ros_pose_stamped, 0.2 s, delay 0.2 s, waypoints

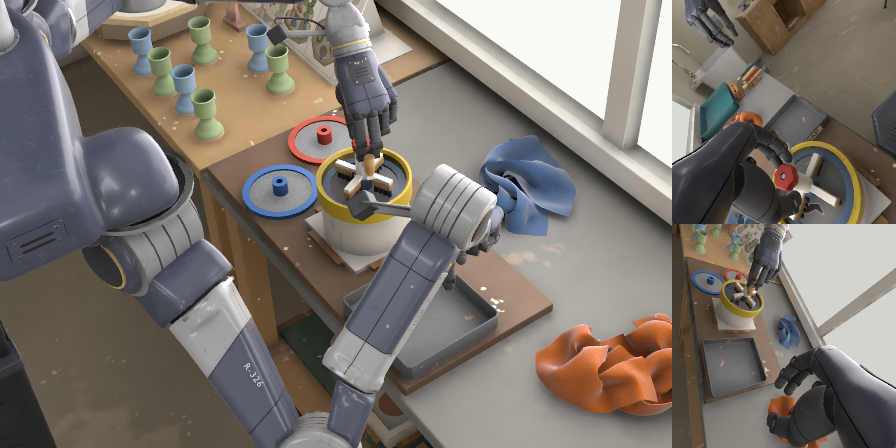R 422 -291 300, 0 0 -100, 71 70 0, 28, tips 15 25 124, 23 68 125, 6 68 125, -10 40 66, -21 39 60. L 523 70 203, 0 0 -100, 22 98 0, 35, tips 15 -22 124, 24 -72 125, 6 -72 125, -10 -40 66, -21 -39 60. Base. Camera -133 -1003 1253, 35 63 -70, 84 -54 -6
right_pose: {position: {x: 0.4222, y: -0.2907, z: 0.2998}, orientation: {x: -0.385, y: -0.923, z: 0.001, w: 0.000}}
right_gripper: {position: 0.0281}
right_thumb: {thumb_x: 0.0151, thumb_y: 0.0251, thumb_z: 0.1244}
right_index: {index_x: 0.0235, index_y: 0.0684, index_z: 0.1253}
right_middle: {middle_x: 0.0060, middle_y: 0.0680, middle_z: 0.1254}
right_ring: {ring_x: -0.0098, ring_y: 0.0400, ring_z: 0.0659}
right_little: {little_x: -0.0215, little_y: 0.0391, little_z: 0.0599}
left_pose: {position: {x: 0.5230, y: 0.0698, z: 0.2029}, orientation: {x: 0.112, y: 0.994, z: 0.000, w: 0.001}}
left_gripper: {position: 0.0349}
left_thumb: {thumb_x: 0.0145, thumb_y: -0.0219, thumb_z: 0.1238}
left_index: {index_x: 0.0237, index_y: -0.0717, index_z: 0.1252}
left_middle: {middle_x: 0.0061, middle_y: -0.0719, middle_z: 0.1251}
left_ring: {ring_x: -0.0099, ring_y: -0.0402, ring_z: 0.0663}
left_little: {little_x: -0.0214, little_y: -0.0387, little_z: 0.0596}
base: {forward: 0.0000, left: 0.0000, turn_left: 0.000}

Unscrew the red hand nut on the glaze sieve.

right_pose: {position: {x: 0.4224, y: -0.2909, z: 0.2995}, orientation: {x: -0.385, y: -0.923, z: 0.001, w: 0.001}}
right_gripper: {position: 0.0283}
right_thumb: {thumb_x: 0.0151, thumb_y: 0.0249, thumb_z: 0.1244}
right_index: {index_x: 0.0235, index_y: 0.0680, index_z: 0.1254}
right_middle: {middle_x: 0.0060, middle_y: 0.0682, middle_z: 0.1255}
right_ring: {ring_x: -0.0100, ring_y: 0.0403, ring_z: 0.0662}
right_little: {little_x: -0.0213, little_y: 0.0391, little_z: 0.0601}
left_pose: {position: {x: 0.5236, y: 0.0694, z: 0.2031}, orientation: {x: 0.422, y: 0.906, z: 0.002, w: 0.000}}
left_gripper: {position: 0.0259}
left_thumb: {thumb_x: 0.0145, thumb_y: -0.0259, thumb_z: 0.1238}
left_index: {index_x: 0.0237, index_y: -0.0676, index_z: 0.1252}
left_middle: {middle_x: 0.0061, middle_y: -0.0669, middle_z: 0.1251}
left_little: {little_x: -0.0212, little_y: -0.0387, little_z: 0.0597}
base: {forward: 0.0002, left: -0.0001, turn_left: 0.000}
